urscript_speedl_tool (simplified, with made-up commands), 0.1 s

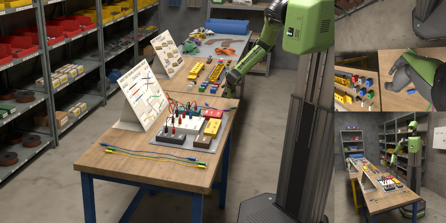R 350 787 2159, -40 27 88, 47 88 -6, 13, tips 15 27 124, 15 67 126, 6 43 74, -10 40 66. Base. Camera 1676, 0 40 92, 100 -1 0

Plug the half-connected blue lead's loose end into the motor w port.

speedl(in_tool([-0.066, -0.041, -0.021, -0.05, -0.34, -0.57]), a=5)
rq_move(219)
set_thumb([0.000, 0.000, 0.000])
set_index([0.000, 0.000, 0.000])
set_middle([0.000, 0.000, 0.000])
set_ring([0.000, 0.000, 0.000])
set_base([0.000, 0.000, 0.00])
